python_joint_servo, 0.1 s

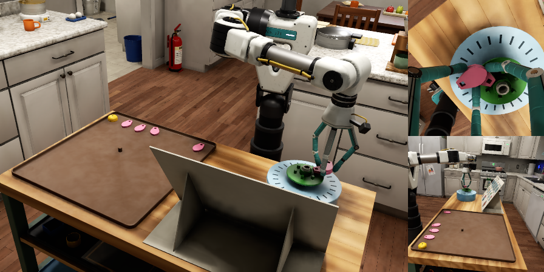R joints 100 -14 -95 58 -80 88 -42, 475 275 124, 0 0 -100, 41 -91 0, 34, tips 0 -23 198, 20 12 199, -20 12 199. Torso joints 344. Base. Camera 1444 299 728, -80 -33 -50, -41 91 5
arm.servo_j([1.751, -0.253, -1.650, 1.013, -1.400, 1.544, -0.733])
arm.gripper.move(0.034)
arm.move_thumb(0.000, -0.023, 0.198)
arm.move_index(0.020, 0.012, 0.199)
arm.move_middle(-0.020, 0.012, 0.199)
torso.move(0.344)
base.move(0.000, 0.000, 0.000)

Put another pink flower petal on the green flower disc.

arm.servo_j([1.746, -0.252, -1.654, 1.015, -1.404, 1.539, -0.731])
arm.gripper.move(0.019)
arm.move_thumb(0.000, -0.016, 0.197)
arm.move_index(0.008, 0.006, 0.195)
arm.move_middle(-0.008, 0.005, 0.195)
